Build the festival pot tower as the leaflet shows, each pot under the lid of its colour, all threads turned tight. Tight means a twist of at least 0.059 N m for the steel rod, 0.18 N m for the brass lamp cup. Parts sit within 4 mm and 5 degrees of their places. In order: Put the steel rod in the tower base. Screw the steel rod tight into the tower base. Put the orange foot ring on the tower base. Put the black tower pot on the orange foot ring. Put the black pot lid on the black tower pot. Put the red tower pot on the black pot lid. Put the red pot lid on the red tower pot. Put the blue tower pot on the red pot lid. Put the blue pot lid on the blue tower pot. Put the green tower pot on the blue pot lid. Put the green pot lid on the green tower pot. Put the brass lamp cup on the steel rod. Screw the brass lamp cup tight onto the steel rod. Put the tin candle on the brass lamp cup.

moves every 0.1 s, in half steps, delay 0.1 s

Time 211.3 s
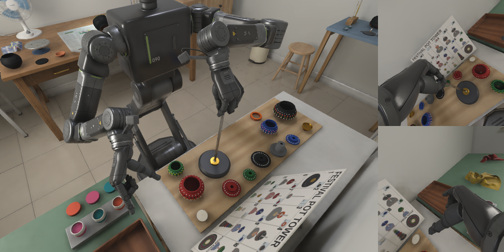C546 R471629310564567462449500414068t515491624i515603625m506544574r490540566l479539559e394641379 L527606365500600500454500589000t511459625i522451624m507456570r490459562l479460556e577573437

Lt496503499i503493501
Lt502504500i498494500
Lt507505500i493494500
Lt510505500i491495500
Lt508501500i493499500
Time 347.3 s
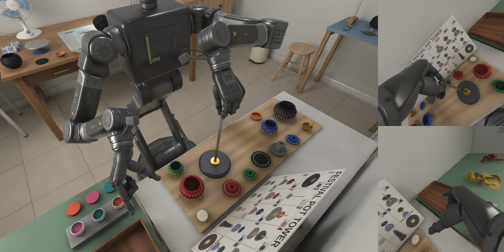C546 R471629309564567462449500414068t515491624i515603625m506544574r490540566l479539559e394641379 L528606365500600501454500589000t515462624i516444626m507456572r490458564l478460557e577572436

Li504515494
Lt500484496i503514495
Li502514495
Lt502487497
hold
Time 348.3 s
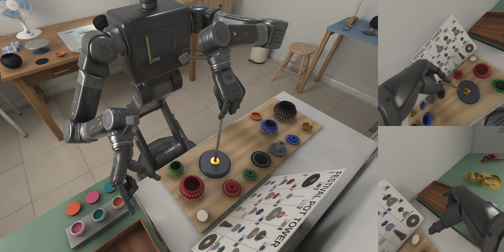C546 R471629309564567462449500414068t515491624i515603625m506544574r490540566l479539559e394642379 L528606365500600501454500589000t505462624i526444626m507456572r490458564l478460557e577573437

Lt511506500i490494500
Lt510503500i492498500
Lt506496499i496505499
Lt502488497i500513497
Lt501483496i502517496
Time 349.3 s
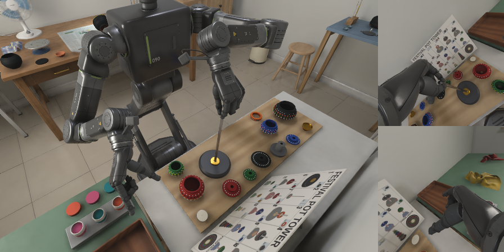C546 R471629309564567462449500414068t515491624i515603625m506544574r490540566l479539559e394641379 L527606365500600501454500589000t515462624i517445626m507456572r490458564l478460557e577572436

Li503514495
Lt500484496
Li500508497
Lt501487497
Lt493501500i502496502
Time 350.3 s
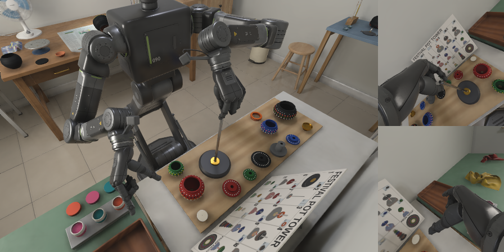C546 R471629309564567462449500414068t515491624i515603625m506544574r490540566l479539559e394642379 L528606365500600501454500589000t505462624i526444625m507456572r490458564l478460557e577573437

Lt511505500i490495500
Lt508499500i494502500
Lt503491498i498510498
Lt501484496i502517496
Lt497485496i503517495
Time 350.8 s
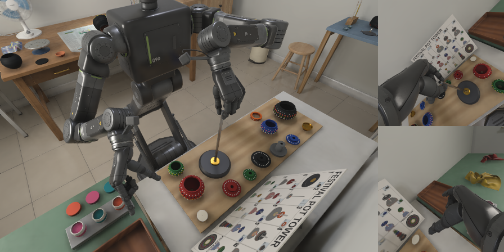C546 R471629309564567462449500414068t515491624i515603625m506544574r490540566l479539559e394641379 L528606365500600501454500589000t517463624i516443625m507456572r490458564l478460557e577573436

hold
Lt497487496
Lt499486495
Li502514494
Lt500485496
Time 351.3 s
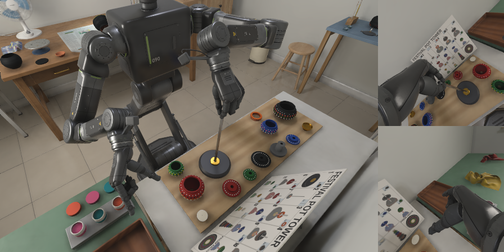C546 R471629309564567462449500414068t515491624i515603625m506544574r490540566l479539559e394641379 L527606365500600501454500589000t514460624i518449625m507456572r490458564l478460557e577573436

Li501508497
Lt501487497
Li501508497
Lt495501500i504496501
Lt493502500i505495501
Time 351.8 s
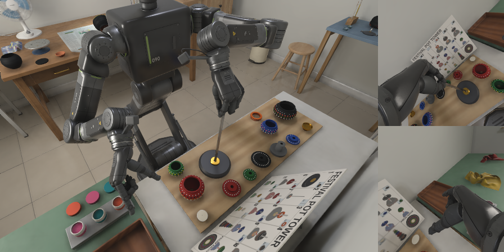C546 R471629310564567462449500414068t515491624i515603625m506544574r490540566l479539559e394641379 L527606365500600501454500589000t514458625i521451624m507456572r490458564l478460557e577573436

Lt490504499i505494501
Lt494503499i503494501
Lt501505500i498494501
Lt508506500i493494500
Lt511505500i490496500
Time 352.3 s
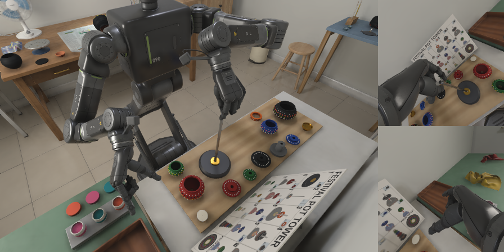C546 R471629309564567462449500414068t515491624i515603625m506544574r490540566l479539559e394641379 L528606365500600501454500589001t506465624i525442626m507456572r490458564l478460557e577573436

Lt509501500i492500500
Lt505494499i497506499
Lt502486497i501514497
Lt501483495i503517495
Lt497486496
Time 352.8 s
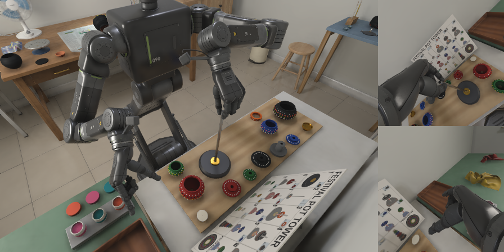C546 R471629309564567462449500414068t515491624i515603625m506544574r490540566l479539559e394641379 L528606365500600501454500589000t517462624i516443626m507456572r490458564l478460557e577573436

Li502515495
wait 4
Lt500487495i503515494
hold
hold
Lt502489497i501510496
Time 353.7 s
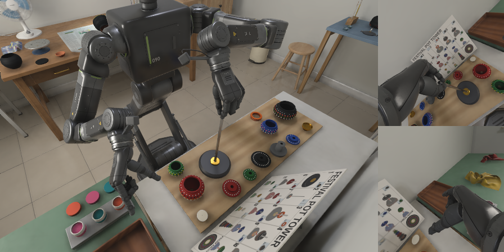C546 R471629309564567462449500414068t515491624i515603625m506544574r490540566l479539559e394642379 L528606365500600500454500589000t515462624i517445626m507456572r490458564l478460557e577573436

Lt501498499i501502498
Lt499505500i501495500
Lt498506500i501495500
Lt498505500
Lt500503500i499498500
hold
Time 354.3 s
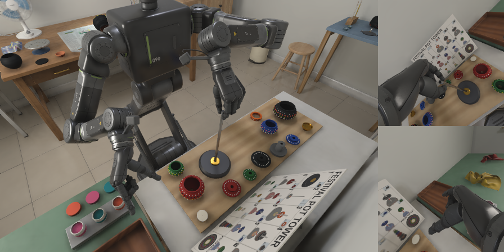C546 R471629310564567462449500414068t515491624i515603625m506544574r490540566l479539559e394642379 L528606365500600501454500589005t514468624i518439626m507456572r490458564l478460557e577573437

Lt500499500i501500500
Lt500499500i499500500m500500501l500500501
Lt501500500i498499500m500501502r500501501
hold
Lt500505500i498496500l500501501
Lt500507500i499493500r500501501
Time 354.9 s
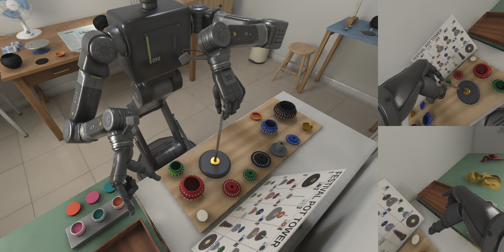C546 R471629309564567462449500414068t515491624i515603625m506544574r490540566l479539559e394641379 L528606365500600501454500589006t515468624i516438625m507457574r490459565l478460558e577573436

hold
Ll501500501
hold
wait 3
L500498503499500501500
hold
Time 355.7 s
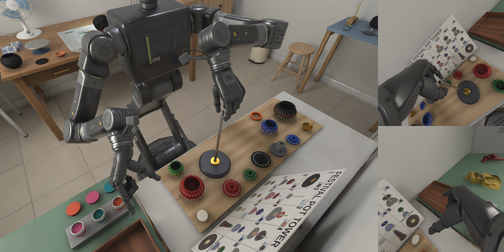C546 R471629309564567462449500414068t515491624i515603625m506544574r490540566l479539559e394641379 L528606365500600501454500589015t515474624i515432626m507457574r490460566l479461560e577573436

hold
hold
Lt500496500i500505500
hold
Lt500496500i500506500
Lt500497501i500506500
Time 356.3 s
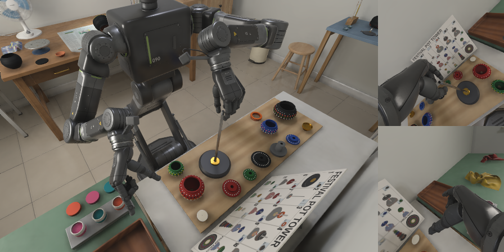C546 R471629309564567462449500414068t515491624i515603625m506544574r490540566l479539559e394641379 L528606365500600500454500589010t515471624i515436626m507457574r490460566l479461560e577573437

Lt500497500i501506500
Lt500496500i501506500
Lt500495500i501506500
Li500501500
Lt500496500
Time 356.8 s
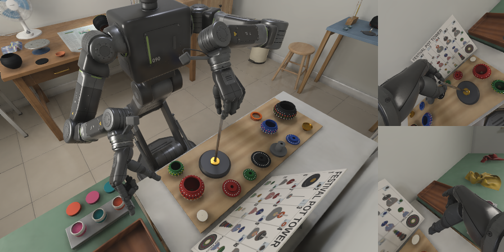C546 R471629309564567462449500414068t515491624i515603625m506544574r490540566l479539559e394641379 L528606365500600500454500589001t515465625i516442626m507457574r490460566l479461560e577573437

Lt500495500i500500499
Lt500495500
Lt500497499i501507498
Lt501493497i502512497m500500498r500500498l500500498
Lt501489495i503516495m500500497r500500497
Lm500500497l501500497
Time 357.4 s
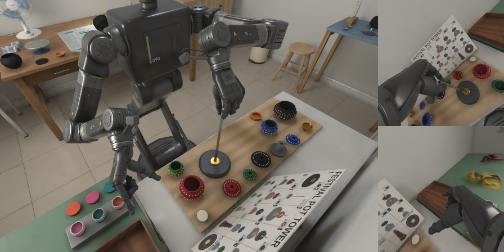C546 R471629309564567462449500414068t515491624i515603625m506544574r490540566l479539559e394641379 L528606365500600500454500589000t515463624i516443626m507457573r490460565l479461559e577573437

Lt501490497i501511496m500500497r500500497
Lt501493498i500508497m500500497r500500497l501500498
Lm500500497l500500498
Lt500491497i501510497m500500497r500500497l500500498
Lt501489497i502511496m500500497l500500498
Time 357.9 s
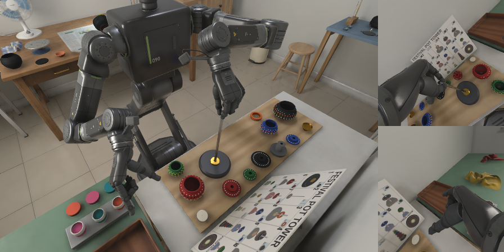C546 R471629309564567462449500414068t515491624i515603625m506544574r490540566l479539559e394641379 L528606365500600500454500589000t516462624i516445626m507457568r491460561l479460555e577573436

Lt501488496i502513495m500500497r499500497l500499498
Lt501486495i502515494m500500497r499499498l500499498
Lt501485494i502516493m500499498l500499498
Lt501484494i503517493m500499498r500499499
Lr500499499l500499499
Lm500499499r500499499l500499499
hold
Lt501488496i502513495
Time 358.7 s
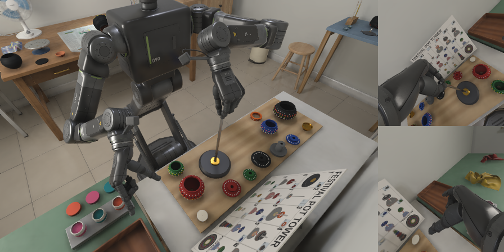C546 R471629309564567462449500414068t515491624i515603625m506544574r490540566l479539559e394642379 L527606365500600500454500589000t516462624i516445625m507455563r490459557l478458551e577573437

Lt500496499i501504499
L506496506t500501500i500499500m500501500
Lt500501500i500499500
L507498507t500502500i500499500
Lt499502499i499499499
L506498506t499505500i499495499m500500502r500501502l500501501
Lt499506500i499494499m500501505r500502503l501502503
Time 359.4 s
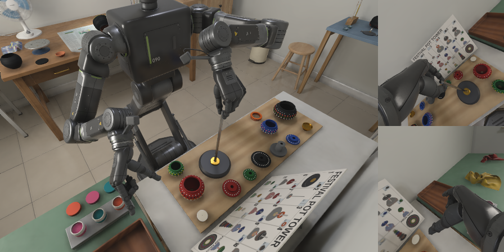C546 R471629310564567462449500414068t515491624i515603625m506544574r490540566l479539559e394642379 L529606365500600500454500589002t516465624i516441625m507456563r490459557l478458551e578573437

Lt499504500m500501504r500501506l501502506
Lt500502500i500498500m499501507
Lr500501503
Lm499500505r500500502l500500502
Lt500496500i500504500m500499504r500500503l500500503
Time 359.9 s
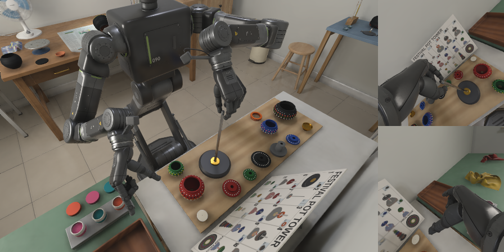C546 R471629309564567462449500414068t515491624i515603625m506544574r490540566l479539559e394641379 L529606365500600500454500589008t515470624i515436625m506457572r490461563l479461557e578573437

Lr500499503
Lt500496500i500504500
Lt500496500i500504500
Li501504500
Lt500497500i501504500
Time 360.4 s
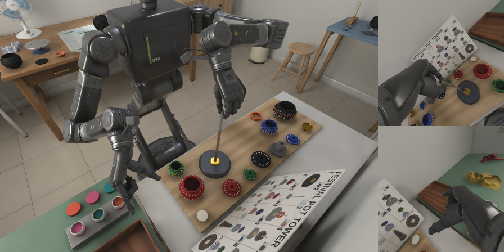C546 R471629309564567462449500414068t515491624i515603625m506544574r490540566l479539559e394641379 L529606365500600500454500589001t515464624i516441625m506456574r490460566l479460560e578573437

Li500499500
Lt500495498i500506498m500500499r500500499l500500499
Lt501489496i502512495m500500497r500500497l500500497
Lt502484494i503517493l501500497
Li503516494m500500497r500500497
Lm500500497r500500497l501499498
Lm500500497l500500498
Lm500500497r500500497l500500498
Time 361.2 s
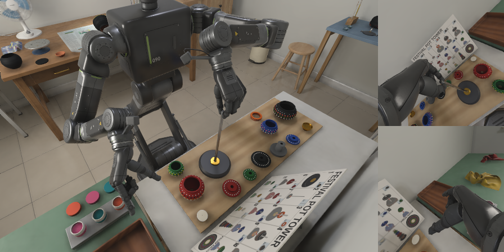C546 R471629309564567462449500414068t515491624i515603625m506544574r490540566l479539559e394641379 L529606365500600500454500589000t515462624i517443625m506456570r490460562l479460556e578573437

Lm500500497r500500497l500500498
hold
Lm500500497r500499497l500499498
hold
Lm500500497l500499498
hold
Lm500499498r499499499
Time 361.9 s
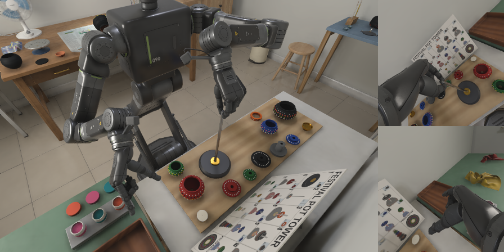C546 R471629309564567462449500414068t515491624i515603625m506544574r490540566l479539559e394641379 L529606365500600500454500589000t515462624i517443625m506456564r490459557l478459552e578573437

L500498503
hold
L499498501r500498499l500499499
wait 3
Lt501491497i501509497m500500501r500501501l500500501
Lt500504500i501496500m500500502r500501502l500501502
Lt500505500i500495500m500500503r500501503
Lm500500503l501501502
Lt501502500i498498500r500500502l501500502
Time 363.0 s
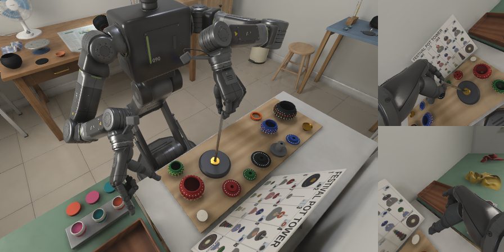C546 R471629309564567462449500414068t515491624i515603625m506544574r490540566l479539559e394641379 L528606365500600500454500589004t515466624i517440625m507455565r490458558l478459553e577573437

Lt502501500m500500502
Lt502499500i499502500r500500501
Lt501492498i501508498m500500502r500500501l500500501
Lt501484496i503516496
Lt501479494i504520494r500500501
Lt497482494i503519493
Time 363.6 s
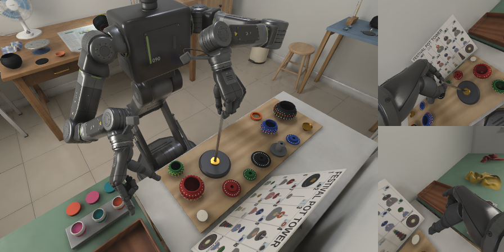C546 R471629309564567462449500414068t515491624i515603625m506544574r490540566l479539559e394641379 L528606365500600500454500589000t517463623i516443624m507455568r490458560l478459555e577573437

Lt497482493
Lt498481493i501519492m500500501
Lt500480493l500500501
Lr500501501
Lt502479493
Li504519493
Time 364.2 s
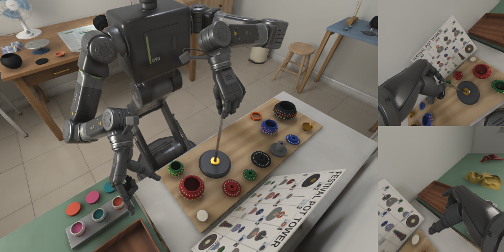C546 R471629310564567462449500414068t515491624i515603625m506544574r490540566l479539559e394641379 L528605365500600500454500589000t515462624i516443625m507455570r490458561l478459556e577573437

Lt503479493
Lt503480494
Lt492501500i502497501
Lt489503500i504494501
Lt489503500i504494501
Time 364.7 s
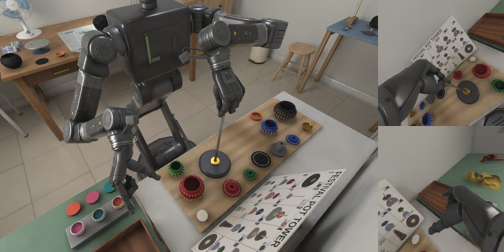C546 R471629310564567462449500414068t515491624i515603625m506544574r490540566l479539559e394642379 L528606365500600500454500589000t510460625i524449624m507455570r490459562l478459556e577573437

Lt496503499i501493501
Lt505506499i496494500
Lt510506500i491494500
Lt511505500i491496500
Lt507498499i494503499
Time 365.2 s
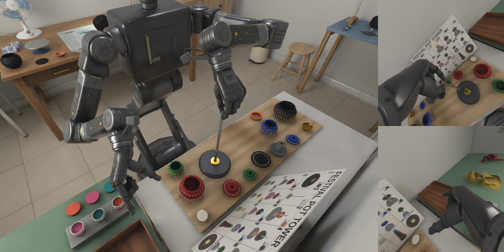C546 R471629309564567462449500414068t515491624i515603625m506544574r490540566l479539559e394641379 L528606365500600500454500589004t512466624i520439625m507455570r490459562l478459556e577573437

Lt503488497i499512497
Lt501480494i502520494
Lt497481494i504520493
hold
Lt498481493i503519492
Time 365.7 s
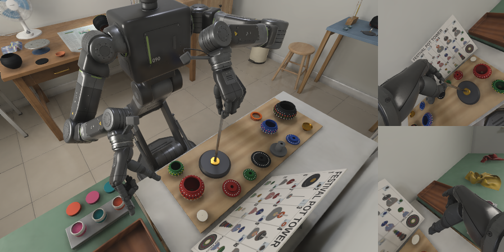C546 R471629309564567462449500414068t515491624i515603625m506544574r490540566l479539559e394641379 L528606365500600500454500589000t515462624i520444625m507455570r490459562l478459556e577573437

hold
Lt503486495
Lt505485495
hold
Lt507485496i500508497
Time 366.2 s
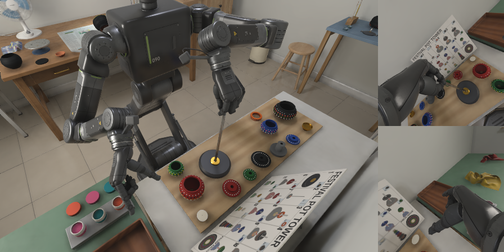C546 R471629310564567462449500414068t515491624i515603625m506544574r490540566l479539559e394641379 L528606365500600500454500589000t510456622i520455621m507455570r490459562l478459556e577573437

hold
Lt497503502i502492504
Lt493507501i502488504
Lt492507501i504488503
Lt496503499i502492501
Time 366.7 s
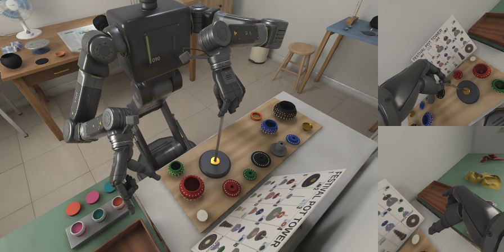C546 R471629310564567462449500414068t515491624i515603625m506544574r490540566l479539559e394641379 L528606365500600500454500589000t507460624i525449624m507455570r490459562l478459556e577573437

Lt502505500i497493500
Lt509506500i492494500
Lt511505500i489495500
Lt509501499i493500500
Lt505492498i498509498
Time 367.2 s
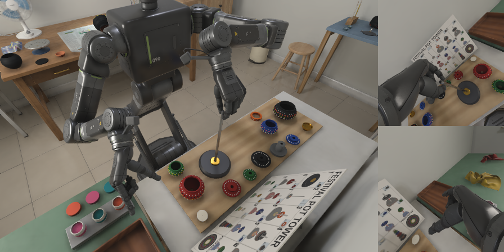C546 R471629309564567462449500414068t515491624i515603625m506544574r490540566l479539559e394641379 L528606365500600500454500589004t514466624i517439625m507455570r490459562l478459556e577573437

Lt502483495i502518495
Lt501480494i503520494
Lt497482494i503519493
Lt497482493
Lt498481493i503519492
Lt500480493
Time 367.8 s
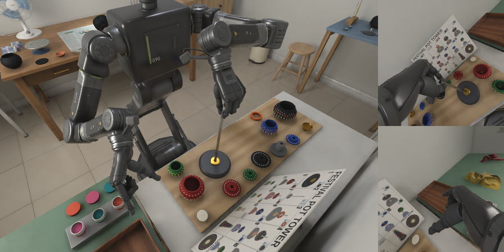C546 R471629309564567462449500414068t515491624i515603625m506544574r490540566l479539559e394641379 L528606365500600500454500589000t515462624i516443625m507455570r490459562l478459556e577573437

Lt501479493
Lt502479493
Lt502479493i504519493
Lt502479493i504518493
hold
Lt491498499i504502499
Lt489504500i506495501
Lt490504500i505494501
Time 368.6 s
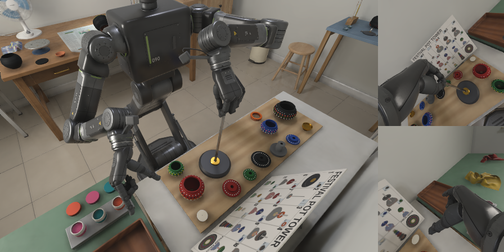C546 R470629310564567462449500414068t515491624i515603625m506544574r490540566l479539559e394641379 L528606365500600500454500589000t514457624i522450624m507455570r490459562l478459556e577573437

Lt497504499i501493501
Lt505506500i494493501
Lt510506500i490495500
Lt510503500i491498500
Lt507496499i496505499
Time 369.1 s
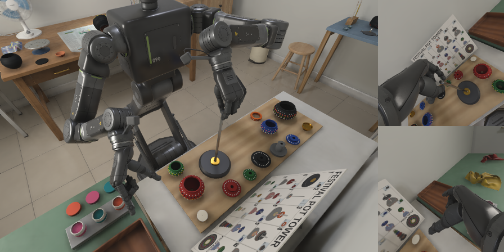C546 R471629309564567462449500414068t515491624i515603625m506544574r490540566l479539559e394641379 L529606365500600500454500589003t510465624i521439625m507455570r490459562l478459556e577573437

Lt503486496i500514496
Lt501480494i503520494
Lt497482494i503520493
Lt497482494
Lt498481493i504519492
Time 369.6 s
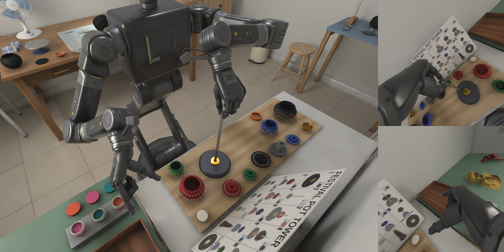C546 R471629309564567462449500414068t515491624i515603625m506544574r490540566l479539559e394641379 L528606365500600500454500589000t516462624i516443625m507455570r490459562l478459556e577573437

Lt500480493
Li503520491
Lt503483494
Li498508496
Lt506486496
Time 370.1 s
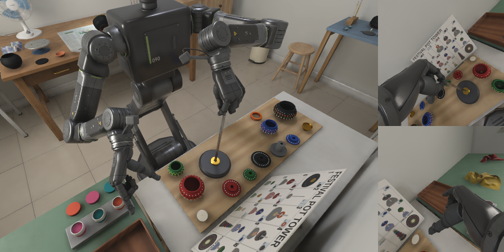C546 R471629310564567462449500414068t515491624i515603625m506544574r490540566l479539559e394641379 L528606365500600500454500589000t512455622i522456621m507455570r490459562l478459556e577573437

Li499508497
Lt510491498i503500501
Lt504498500i504496502
Lt495505501i505491502
Lt492507501i505490502
